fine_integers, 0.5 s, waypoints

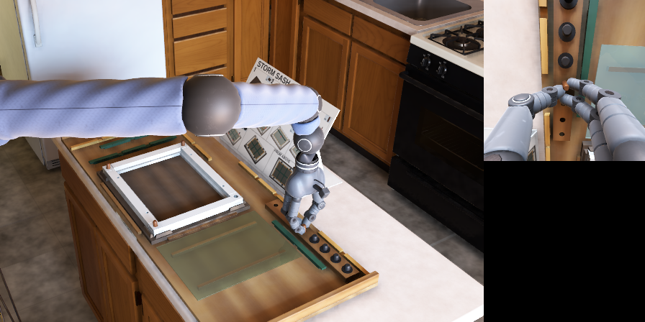R 872 -472 51, 0 0 -100, -100 6 0, 0, tips 0 -10 176, 15 14 179, -15 2 174. Base. Camera -60 -1521 1150, 48 69 -54, 82 -57 1
87194,-47154,5142,21496,-22876,43,0,0,-1011,17553,1517,1380,17878,-1517,222,17425,0,0,0

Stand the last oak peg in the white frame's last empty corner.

86262,-44601,10024,21491,-22902,80,0,0,373,16926,1517,-287,17161,-1517,-252,17210,14,33,0
